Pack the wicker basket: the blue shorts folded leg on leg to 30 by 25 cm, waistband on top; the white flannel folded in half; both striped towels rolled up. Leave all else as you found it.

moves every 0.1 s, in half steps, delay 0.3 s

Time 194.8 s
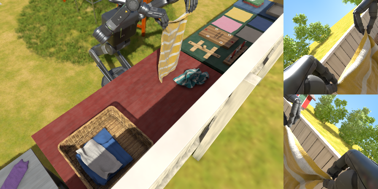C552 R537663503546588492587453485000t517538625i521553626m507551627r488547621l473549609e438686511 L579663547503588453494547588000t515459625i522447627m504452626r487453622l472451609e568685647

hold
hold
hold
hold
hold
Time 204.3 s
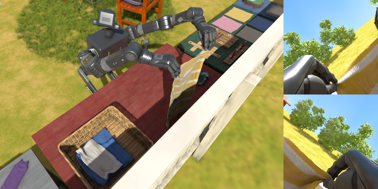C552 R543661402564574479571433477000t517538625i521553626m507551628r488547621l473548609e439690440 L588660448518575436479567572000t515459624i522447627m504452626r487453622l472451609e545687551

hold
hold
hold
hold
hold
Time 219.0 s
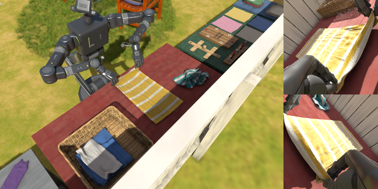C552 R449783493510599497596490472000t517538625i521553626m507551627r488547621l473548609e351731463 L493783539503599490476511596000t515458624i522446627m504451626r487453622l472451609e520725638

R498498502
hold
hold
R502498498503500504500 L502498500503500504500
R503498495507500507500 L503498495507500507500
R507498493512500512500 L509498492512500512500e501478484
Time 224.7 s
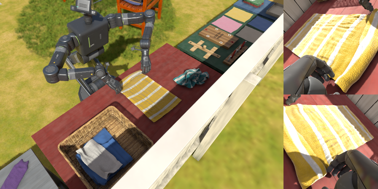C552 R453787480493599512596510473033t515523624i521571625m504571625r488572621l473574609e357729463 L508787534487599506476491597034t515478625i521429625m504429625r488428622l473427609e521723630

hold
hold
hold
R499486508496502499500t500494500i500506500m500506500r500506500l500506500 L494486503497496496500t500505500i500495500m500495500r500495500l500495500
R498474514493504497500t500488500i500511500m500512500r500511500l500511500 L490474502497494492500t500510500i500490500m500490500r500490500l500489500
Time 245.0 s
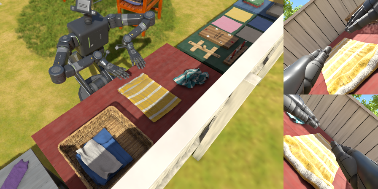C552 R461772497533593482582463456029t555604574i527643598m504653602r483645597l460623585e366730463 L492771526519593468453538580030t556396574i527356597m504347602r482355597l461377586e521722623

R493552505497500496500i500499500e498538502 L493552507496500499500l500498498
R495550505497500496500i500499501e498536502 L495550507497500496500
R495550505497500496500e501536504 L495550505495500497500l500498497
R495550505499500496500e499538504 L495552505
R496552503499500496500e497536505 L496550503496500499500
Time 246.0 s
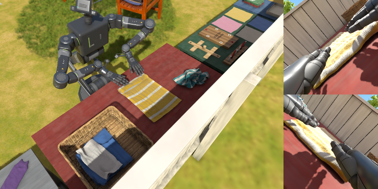C552 R459795499538590480580457457029t555604574i527643597m504653602r483645597l460623585e365745464 L490795528522590462455543578030t555396574i527356597m504347602r482355597l461379587e521738621

R521518480 L523518478l500500499e498502490
R529508469 L530508471l500501501e500496490
R536502461 L537502465e502492488
R538498461e516486497 L538498463e500490488
R536496463e516486497 L538498463e500492488
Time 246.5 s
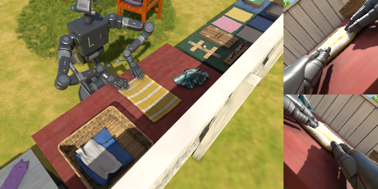C552 R463805495538590479579456458029t555604574i527643597m504653602r483645597l460623584e367751465 L494805524522590462455544578030t555396574i527356597m504347602r482355597l460377585e520744619

R537496465e516486499 L536494463e500492486
R537496465e516492499 L535496466e499492484
R537496465e516492499 L537496465e499492484
R534494464500500498500e516492499 L537496465e499494482
R535494466 L535496466e499494482
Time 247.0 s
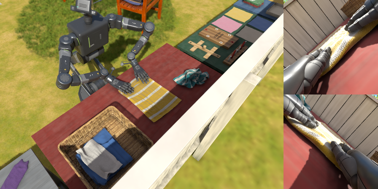C552 R471805487538590479580457458029t555604574i527643597m504653602r483645597l460623585e370748465 L502805516522590462455544578030t555396574i527356597m504347602r482355597l460377585e520742616

R530496471 L528494471
R523496478 L523494478
R512496488 L514494487
R505494495 L505496495
hold
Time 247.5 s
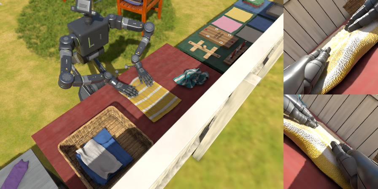C552 R479804479539590479579456458029t555604574i527643597m504653602r483645597l460623585e374746465 L511804508522590462455543578030t555396574i527356597m504347602r482355597l460377585e520740612

hold
hold
R498484502500500502500 L498484500502500502500
R498468502503500506500 L498466500505500503500
R498444502506500509500 L498442500509500505500e504444497
R496430503509500515500 L497428505515500508500e501424496
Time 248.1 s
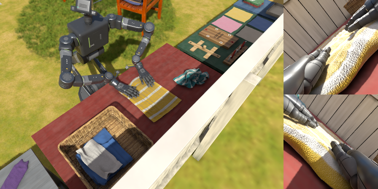C552 R481804478539590479579456458029t555604574i527643597m504653602r483645597l460623585e375746465 L512804507522590462455544578030t555396574i527356597m504347602r482355597l460377585e520740611

R495418507510500523500 L493418507522500510500e496404488
R490418514513500530500 L486416513529500513500
R483424521514500532500 L479422518533500515500
R478428524516500532500e511418506 L475428522531500515500
R478444524512500524500 L475446522524500512500
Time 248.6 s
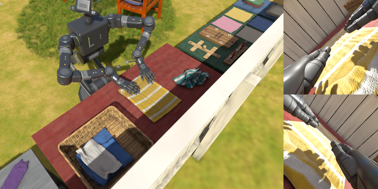C552 R480790479528595485584468456029t555604574i527643597m504653602r483645597l460623585e375734464 L511790508516595473453532582030t555396574i527356597m504347602r482355597l460377585e520727611

R483460519509500519500 L479462518518500509500
R490480512 L488480510511500504500
L495492505
hold
hold
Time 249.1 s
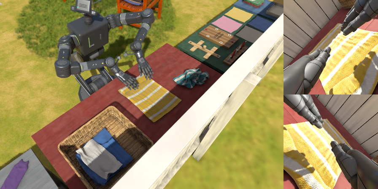C552 R475777484507600494588491454029t555604574i527643597m504653602r483645597l460623585e378718465 L506777513506600493451510586030t555396574i527356597m504347602r482355597l460377585e517709610

Lt501500500i500501500
Lt511508504i499505505m500502502
Lt523533521i497512512m500513511r501505506l501501501
Lt514562538i495526522m500530519r502513512l504505507
Lt479585545i496527520m500533517r504527520l508512513
Lt441585530m500531511r504532518l509514513
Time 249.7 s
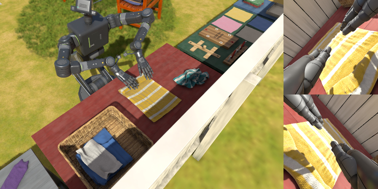C552 R475777484507600494588491454029t555604574i527643597m504653602r483645597l460623585e378717465 L505776513506600494451508587030t558398575i527358598m504347603r482355597l460377585e517708609

Lt450555512i499514507m500519505r503523511l507509508
Lt468528498
Lt488510497l502504503
Lt493504499
hold
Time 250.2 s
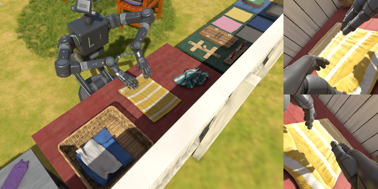C552 R475777484507600494588491454029t555604574i527643597m504653602r483645597l460623585e378717465 L505777513506600494451508587096t524506625i522392623m504392625r487392621l470392600e517708609

Rt507495503i499497504m500499502 Lt499500500
Rt522473517i498487513m500490509r500496504l501499502
Rt518443535i496479519m500476518r502485513l503496505
Rt488418545i496472520m500463519r503476518l507490511
Rt442411532i497480512m500466512r504470518l510484514
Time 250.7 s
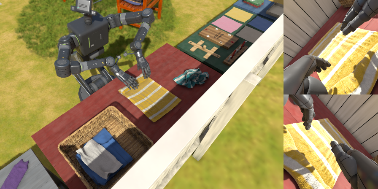C552 R475777484507600494588491454030t557603575i526643598m504654602r483645597l460623585e378717465 L505777513506600494451508587096t515512623i521394624m504394626r487393622l472395602e517708609

Rt448441515i498483508m500478505r503478511l508489510
Rt464469500r502486505
Rt487488497i500498501m500497501l502496503
Rt493494498r500498501
hold
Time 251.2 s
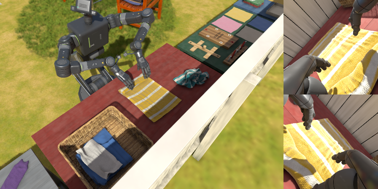C552 R475777484507600494588491454094t530500626i521608623m504609624r487612620l470609599e378717465 L505777513506600494451508587096t515512623i521394624m504394626r487393622l472395602e517708609

hold
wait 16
R500506502500500502500t500505501i500499500m500499500r500499500l500499501 L498506502t500496501i500504501m500501499r500502500l500501501
R500516502t500508502i500495501m500495500r500495500l500496502 L500516500500500502500t500495501r500506500l500504502
R500534502503500504500i500494501l500497502 L500532500503500504500t500491502i499505502m500501500r500505500
R500544502i500495501m500495500r500496500 L500544498505500503500t499499500i500501500m500504500e501520484
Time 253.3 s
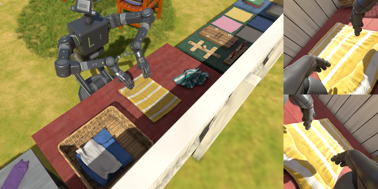C552 R475777484507600494588491454096t515488623i521606624m504607625r488607622l472605602e378717465 L505777513506600494451509587096t515512623i521395624m504394626r487393622l472395602e517708609

R501550504505500503500i500499500m500501500r500496500l500499501 L498552500505500503500e501522482
R501548504505500503500t500506501i500497501m500499500l500497502 L498550498503500504500l501501501e501524484
R501540504t499500500i500499500m500498500r500499500l500499501 L498540500t500501500e502522489
R500528502t500502500i500498500m500499500r500499500l500498501 L498526500502500502500l500499500
R500514502500500500500t500508501i500495500m500498500 L498514502l500499500
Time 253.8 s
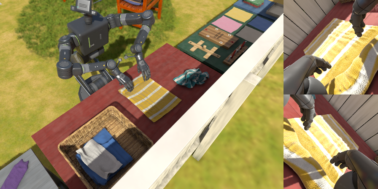C552 R475785484504600496588494453090t515495625i521599626m504601625r488600622l472601604e380721465 L505785513504600496451505587093t515506624i521400625m504398625r488398622l472399604e517712607

Rt500498500i500501500m500498500
Rt500496499
hold
hold
Rt500503500i500495500m500495500r500495500l500497501 Lt500494500i500506500m500506500r500506500l500502501
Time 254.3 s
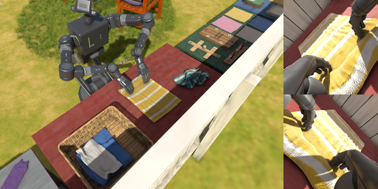C552 R475791484503600498588496453081t515501626i521595626m504599625r488598622l472598605e381725465 L505791513503600498450503587094t515507624i521399625m504398625r488398622l472399604e517715605

Rt500509500i500490500m500489500r500490500l500492503 Lt500489500i500512500m500512500r500511500l500506503
R498496502t500512500i500490500m500488500r500489500 Lt500489500i500512500m500513500r500512500l500506503
Rt500511500i500490500m500488500r500489500l501492502 L496496503t500489500i500512500m499512500r500512500l500507503
Rt500510500i500490500m500488500r500489500l501489501 L496496503498500498500t500488500i500513500m499512500r500512500l500510503
R496498503t500510500i500490500m500488500r500488500l500486501 Lt500488500i500512500m500512500r500512500l500510502
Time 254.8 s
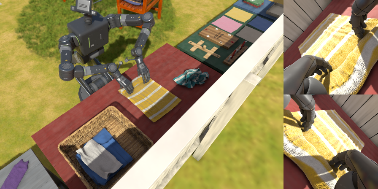C552 R475791484503600498588496453078t515500625i521593626m504593625r488593622l472595607e381725465 L505791513503600498450503587081t515501625i521406625m505405625r488404622l472401605e517715605

R496498503498500498500t500510500i500489500m500488500r500488500l500488500 Lt500490500i500512500m500512500r500512500l500511501
Rt500509500i500487500m500488500r500488500l500489500 L498500502t500491500i500512500m500512500r500512500l500511500
Rt500510500i500486500m500488500r500488500l500489500 Lt500491500i500512500m500512500r500512500l500510500
R498498502t500511500i500493500m500494500r500494500l500495500 L497498505t500490500i500505500m500510500r500507500l500510500
Rt500505499i500497499m500499499r500494500l500495500 Lt500489500i500506500m500505500r500505500l500511500
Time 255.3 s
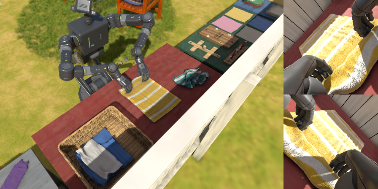C552 R475791485503600497588496453044t515517625i521576626m504574625r488574622l472576609e381725465 L505791513503600497450505587044t515484625i521425625m504424625r488424622l472417610e518715605

Rt501514496i500489497m500494498r500492500l500491500 Lt500494498i500505499r500506500l500512500
R498498502t502525491i499482495m500490497r500492500l500491500 L498500502t502480493i499514496m501508497r500508500l501511500
Rt503530487i499481493m500488496 L498500502500498498500t503469487i499520493m501512495r500507500
R498498502t502522491i499486495r500497499l500497500 Lt502471489
R498498502498500498500t501518493i499488496m500494498r500497499l500497500 L496500503498500498500t501476490m500508497
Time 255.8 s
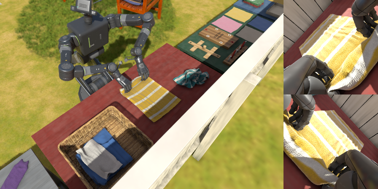C552 R475791485504600497588495453019t516529624i521562625m504563625r488561622l472564609e381725465 L505791513503600497451505587023t515473625i521436626m504434626r488437622l472435610e518715606

R496498503t500513496i500490497m501495499 Lt500478491i499515495m500507498r500503499l500502500
Rt500509497i500491497r500497500l500497500 Lt499482494i499514496m500506499
Rt499506498i500493498m501496499r500497500 L498498502t499486496i499512497r500504500l500502500
Rt499503500i500494499m500496500l501498500 Lt498489497i499510497m500505499r500504500l500503500
R498498502t498502500i500495499m500497500 Lt498492498i499509498r500505500
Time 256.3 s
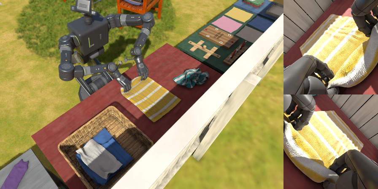C552 R475791485504600496588494453007t517536622i520558625m504558624r488554621l472556609e381725465 L505791513504600496450506586010t518465623i521440625m504440624r487442622l473442610e518716606

Rt498501500i500496499l500499500 L497500505t498494498i500507498m500504499
Rt498502500r500498500l500498500 Lt497495499i500506498m500503499
R498498502500500498500t498501500 Lt497496499l500501499
Ri500497499 L498500502498500498500t497496500i500505499m500502500r501502499
Rt498501500 Lt497496499i500504499
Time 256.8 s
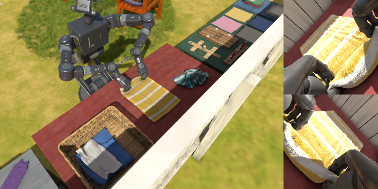C552 R474791485504600496588494453009t517533624i521557626m504557626r487552622l473553609e381725465 L504791513504600496450506587012t518469624i521441626m504442625r487446623l473446610e518715606

R498498502 Lt498496499m500501500
R498498502498500500500 L498500502r500502499l500501500
Rr500499500 Li500504499
hold
Lt498496499
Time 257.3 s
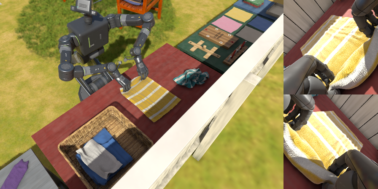C552 R474791485505600496588494453011t516531625i521557625m504556625r487551622l473552609e381725465 L504791514505600495450507586014t517471625i521442626m504442626r487447622l473447609e518716606

R498496500502500502500t500510498i499494499m500497499 L498498502502500502500t498488497i499508498m501503499
R500496500505500505500t501522493i499488496m500494498 L500498500505500505500t500476492i499514495m501507497
R504492497510500509500t503533485i498481492m500490495l500499500e511484504 L502494498510500511500t502465485i499520491m501510495
R505490495514500514500t503536483i498479491m501488495r500498499 L504492497514500514500t502463483i499521490m500510495
R507488493517500517500t504535483m501489495l500498500 L505488495519500517500i496520491r500502500
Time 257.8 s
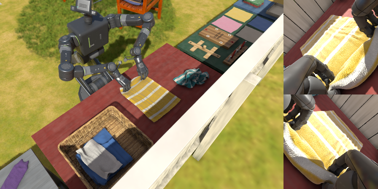C552 R474791485503600496588495453008t516533625i521555625m504555625r487550622l473552609e381725465 L504791514504600496450505587011t517469624i521443626m504443625r487448622l472448609e518715606

R507488495520500521500t505535483m501489495r500498500 L505488495520500521500t501464483m501510496
R507488495522500523500t503537482i498479490m500488494r500498500 L507488493522500523500t502464483i498521491r501503500l500501500
R505488493522500523500t503537482m500488495l500499500 L507488495522500523500t501463482m501510496r501503499l500502500
R505490493522500521500m501488495 L505490493522500521500t501462482i494520491m500510496r500503499
R507492493522500521500i498478491m502488495 L507492493520500521500i497522491m500510496l500502500
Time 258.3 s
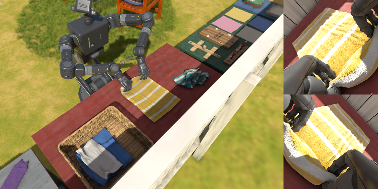C552 R475789484491599508588512454005t517533624i522553626m504554625r487549622l472550609e384722466 L505789513491599509450488586008t520468624i526446625m504445625r487448622l472448609e517713603

R507496495522500523500t504538482 L507494493520500521500t502461482r500503500e490512465
R507496493522500523500i498478490 L507496493522500523500i497522490
R507498493520500523500t504540481m501488495 L507496493522500523500t502460481i498522490m501510496
R507498491520500521500i498479490 L507498493522500523500t502459481i498523490
R509498492520500521500 L509498492522500521500
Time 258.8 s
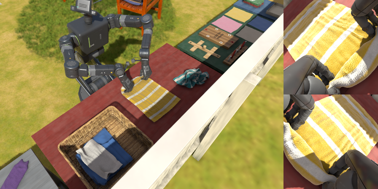C552 R477788483471592528583539459005t516532625i521551626m504552625r487548622l472549610e392723469 L506788512472592527456462581007t518469625i521446626m504447624r487452622l472451609e514715596

R509498492522500521500t503541480m501488494 L509498492522500521500t502458480m500510495
R509498492522500521500 L509498492522500521500i498523489m499511495
R509500490520500521500i498479490 L509500492522500521500
R507500493517500519500 L507500493519500517500t503457479
R505500495513500514500t503542480 L503500495514500514500t503456479
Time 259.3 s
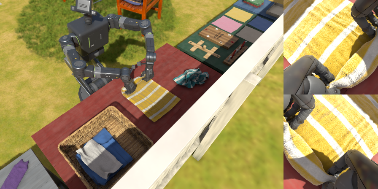C552 R478787481456579543574559467005t517531625i521551626m507551625r487548622l472549610e403727474 L508787510456579542464442573006t518470626i521448626m504449624r487452622l472451609e510722585

R502498498508500509500 L502498498510500509500
Lm503509496
hold
R498498502500500500500
hold
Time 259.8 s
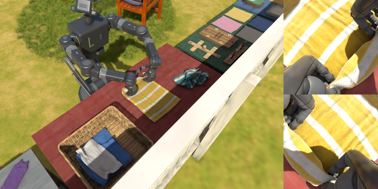C552 R480787480448570550567569473005t517531625i521551626m507551625r487548622l472549610e411729479 L509787509448570550471431566006t517470626i521449626m502450624r487453622l472451609e505726576

hold
hold
R498496500497500496500t503541481 L500496502498500498500t502457481i498522490l500500501
R500494498495500495500t501526490i499493496m497499498r499510502l497509502 L502494500493500495500t500471490i499508497m501498500r499490502l498492503
R503490495490500489500t498496500i500522503m497520502r499525503l497526503e488484492 L504492497490500489500t498501499i500481502m500480502r498472503l497476503
R507490495487500486500t498473500i500539501m498532501r498535501l501537500 L505490493487500486500t497524499i500464500m501463501r498460500l500462499
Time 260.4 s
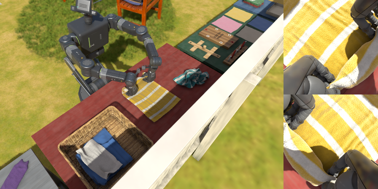C552 R480787480448569550567569473005t517531625i521551626m507551625r487548622l472549609e412730480 L509787509449570550471431566006t518470626i521449626m503450624r487453622l472451609e505726575

R509490492483500485500t498467499i499532499m499534499r500528499l502529498 L507490493485500484500t498531498i500466498m501469499r501472498l502468497
R509492490483500483500i499518497m499521498r502515498 L509492492483500485500t499527498i500477497r503487497
R509496490483500483500t500491498i500509497m499511498r503513498l502509497 L511496492481500483500t500510498i500492498m500489498r503488497l502493498e515480526
R508498488483500483500t500499500i500504499m499507500r502511498 L511498490481500483500t500502500i500497499m500492499r502489498
R509496490483500483500m500506500r501509498 L509498490483500483500t500499501m499493500r500494499
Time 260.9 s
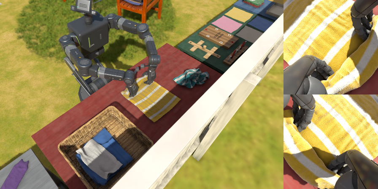C552 R482786479455579543573559467064t515507625i521586627m505584626r486582623l471586610e407726476 L511786507456579543465441572063t515493625i521413626m504416626r486416623l471412610e508722581

R509496490483500483500r501507498 L509496490483500483500
R507496493483500483500i500499500 L509496492483500483500t500499500i500501500
R507496493483500483500m499500500r499498501 L507496493483500483500r499502501
R507496493483500481500m500497500r499495501 L507496495483500483500m500502501
R507496493483500481500e480488491 L507496493481500483500m500504501
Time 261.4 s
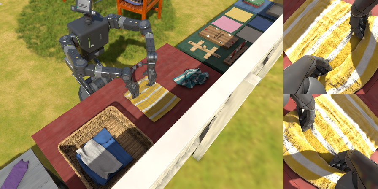C552 R484786476467589532580545461075t515503625i521591625m504593625r488595621l473593608e402724473 L514786504467589532458456579075t515498625i521408625m504406625r488406621l472407608e510719586

R507496493483500483500 L507494493481500483500
R507494495483500483500 L505496495483500483500
R504494497483500483500 L504496497483498483500e502480514
R500494500483500483500 L502494500483498483500
R496484503483500483500 L498482502481500483500
